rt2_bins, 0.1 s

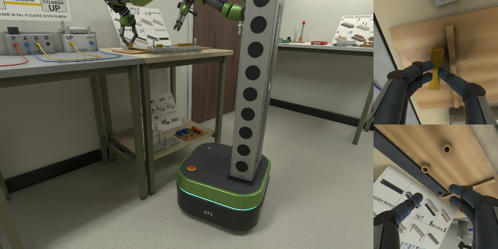R 456 -251 992, 49 -4 -87, -43 85 -29, 45, tips 0 -31 146, 12 30 147, -12 31 147. L 628 12 902, 1 1 -100, -58 -81 -2, 5, tips 0 11 145, 12 -11 146, -12 -11 146. Base. Camera -309 1108 974, 42 -82 -39, -89 -46 1

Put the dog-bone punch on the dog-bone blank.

0 128 128 128 128 128 128 164 128 128 128 128 128 128 128 128 128 128 128 128 128 128 128 255 128 127 128 128 129 128 128 129 128 128 128 128
